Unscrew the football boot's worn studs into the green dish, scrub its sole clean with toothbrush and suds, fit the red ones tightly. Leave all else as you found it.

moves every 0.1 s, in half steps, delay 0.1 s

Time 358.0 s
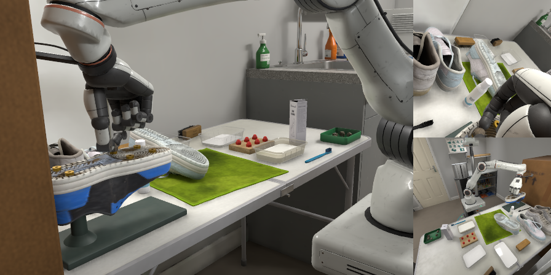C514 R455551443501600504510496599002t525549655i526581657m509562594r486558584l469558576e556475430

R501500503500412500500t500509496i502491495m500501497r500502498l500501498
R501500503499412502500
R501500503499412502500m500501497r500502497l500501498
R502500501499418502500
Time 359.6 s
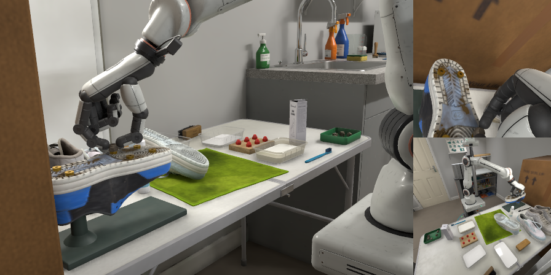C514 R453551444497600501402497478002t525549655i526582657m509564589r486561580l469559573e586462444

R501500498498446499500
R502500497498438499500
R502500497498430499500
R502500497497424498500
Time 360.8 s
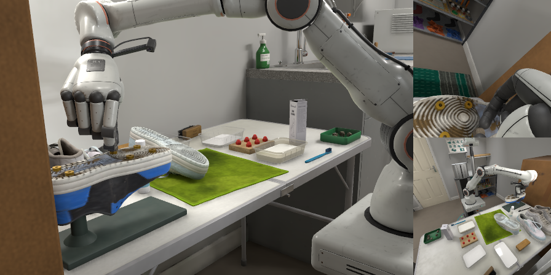C514 R453552442500600497517497401002t525549655i526581657m509564589r486561580l469559573e543486454

hold
R504498500t499506497i501494497
R504496500501506498500t500501499i500498499
R503492502500528500500t500499500i500501500
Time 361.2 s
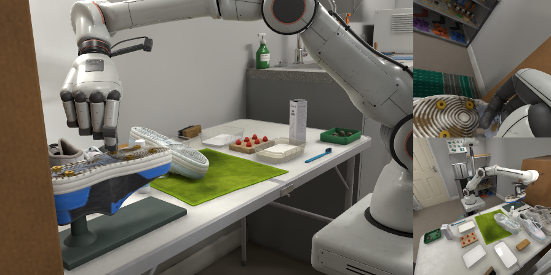C514 R453551442500600497517497402002t525549655i526582657m509564589r486561580l469559573e543486454

R503488502500552500500t501498500i500502500
R503488502502570501500i500503500
R502492504501580503500t500496500i499506500m500499505r500499502l501498503
R504494505501586503500t499498500m500499508r501495505l501497504
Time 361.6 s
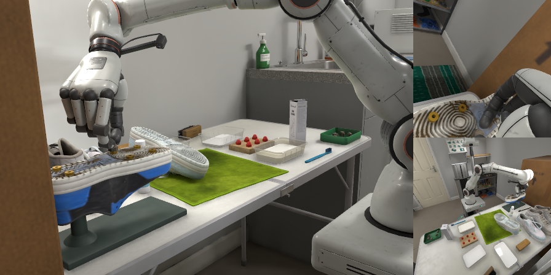C514 R453550442501600498484498401005t525547655i526583657m509564589r486561580l469559573e552478454

R504496505501586503500m500500508r500498508l501496505
R503496502501582505500m500500508r500499505l501499507
R505496503501576505500m500500503r500500504l501500505
R505496503502570504500m500500503r500500503l500501504
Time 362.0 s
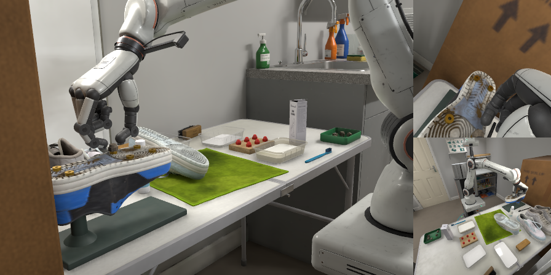C514 R453550443499600498429498429009t524545655i525589657m509563599r486558588l469555579e571467449

R504496500502562504500m500500503r500500503l500500503
R504496500502556504500r500500503
R503496502503550502500m500500503r500500503
R502494501503544502500m500499502l501500501
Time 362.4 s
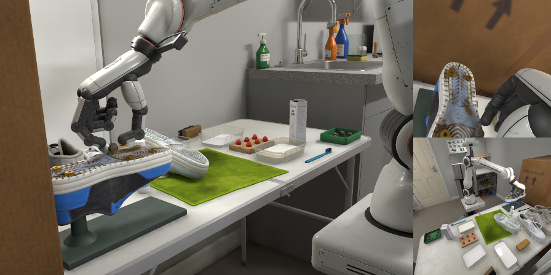C514 R453550444498600499405497470009t524545655i525589657m509563603r486557591l469556584e584462444

R503496499501542503500
R504496500501540503500
R503496499502538501500m500500501
R502496501502540501500
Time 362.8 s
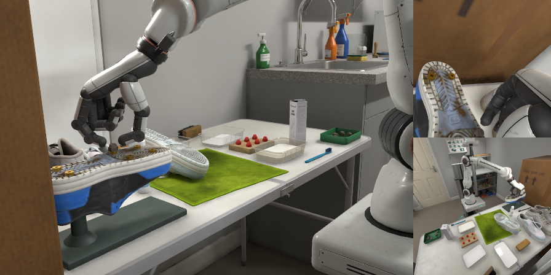C514 R454550444497600499400497501009t524545655i525589657m509562605r486557593l470556585e589461442

R502496501502542501500
R503496499503548499500
R503496499503554499500
R503498499504564500500
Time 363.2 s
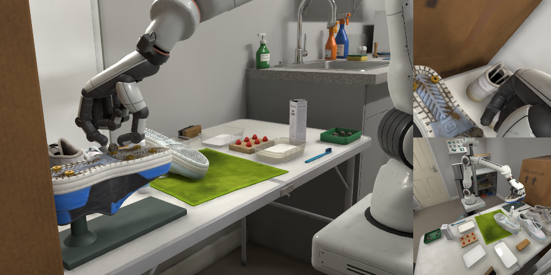C514 R454550444497600501407497538009t524545655i525589657m509562605r486557593l470556585e588462440

R502496501503574502500
R501496498502582501500
R501496498503586499500
R502498497503588499500
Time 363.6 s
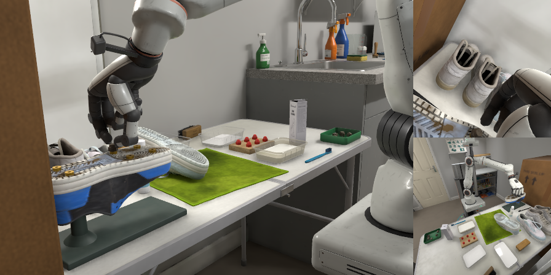C514 R454549444497600502442497582009t524545655i525589657m509562605r486557593l470556585e576465436

R502500497503588499500
R501502498501588498500
R501506498501586498500
R501508498499582497500
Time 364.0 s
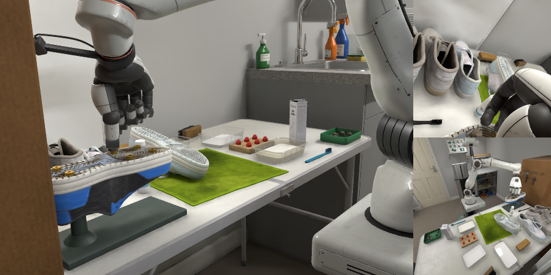C514 R455550443499600504504496600009t524545655i525589657m509562605r486557593l470556585e557475430

R501508498499574497500
R501506498499552497500
R501504498501528498500
hold
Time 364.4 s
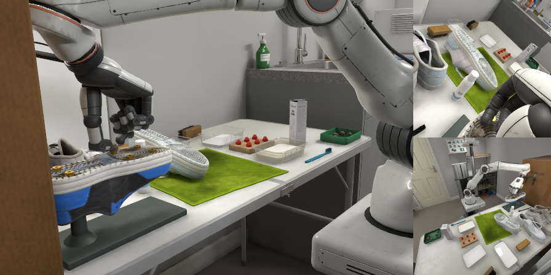C514 R455551443501600503549497587009t524545655i525589657m509562605r486557593l470556585e543485429

hold
hold
Rt500505500i501494500
hold
Ri501494500
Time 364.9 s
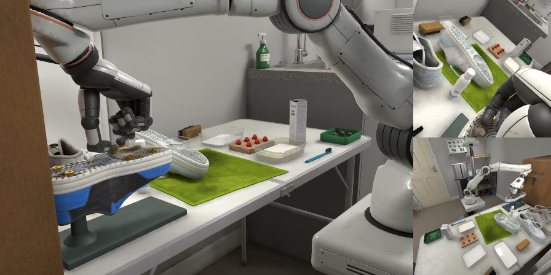C514 R455551443502600504550496587007t524546655i525587657m509562605r486557593l470556585e543485429

Rt500498500i500494500
Ri500494500
Rt500501499i500498498
Rt501504498i501497497m500500497r500500498l500500498
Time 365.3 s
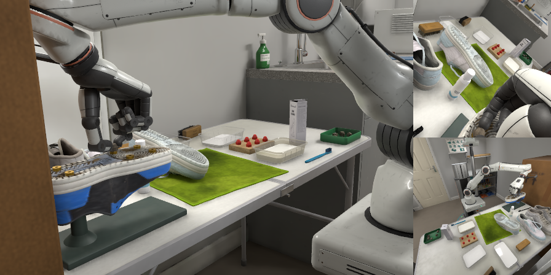C514 R455551443502600504550496587002t524547655i526581658m509562606r486557593l470556585e543485429

Rm500500496r500500496l500500496
Rt500505499i500496499m500499495r500500496
Rm500500496r499501497l500501497
R502498501500488500500m500500497r499501497l500501498
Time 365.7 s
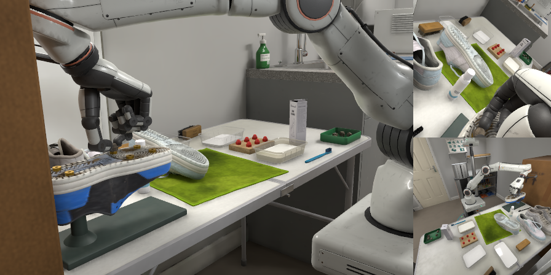C514 R455551443501600504550496586001t524548654i526580656m509562601r486557590l470556581e543485429

R503500502500462500500i501496498m500501498
R503500502500440500500i501495498l501500499
R502500504500426500500t501505498m500500498r500501499l501500499
R502500504500420500500t501506497m500500498r500501498l501500498
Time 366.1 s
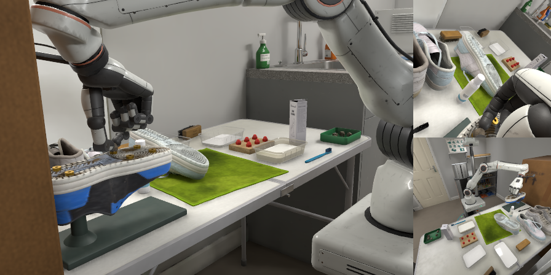C514 R455551443501600504520496598002t524548655i526580657m509562598r486558587l469557579e555476430

R501500503499416502500t502507497i501494497m500500497r500501497l500501498
R501500503499412502500
R501500503499412502500t502508497i501493497m500501497r500501497l500501498
R501500503499412502500
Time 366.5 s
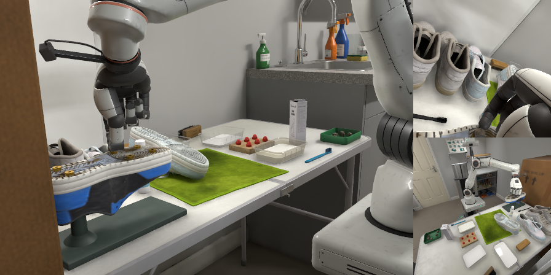C514 R454551444499600504465496594002t524548655i526580657m510562595r486559585l469558577e570467434

R502500501499416502500t502510496i502492497m500501497r500501497l501501498
R502500501499422502500
R502502501499430502500t502510495i502491496m500500497r500501498l500501498
R503502499499442502500
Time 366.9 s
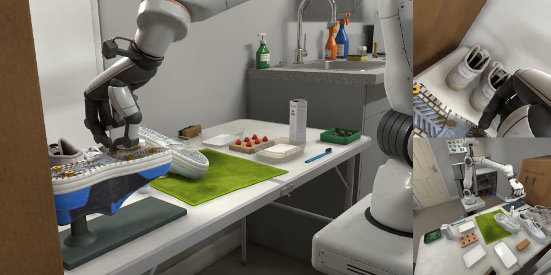C514 R454551444498600503416497554002t524549655i527580657m510564592r486560582l469559574e585462439

R503502499499450502500
R503502499497454501500
R503502499497458501500i501491496r499501499l501500499
R503500499499462502500
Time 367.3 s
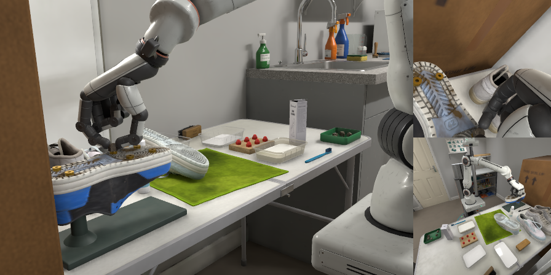C514 R453551444497600502401497517002t524549655i527580657m510563590r486561580l469559573e589461442

R503500499499462502500
R503502499498460499500
R503502499498458499500
R503502499498454499500
